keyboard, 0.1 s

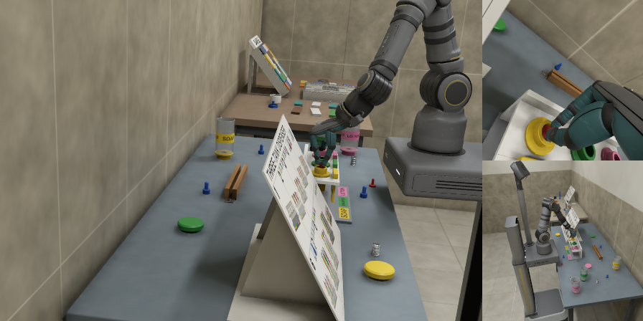R 213 402 1368, 0 100 0, -88 0 47, 0, tips 13 28 105, 14 43 105, 5 36 57. Base. Camera 539, 2 29 96, 100 -6 0

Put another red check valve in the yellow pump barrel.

-
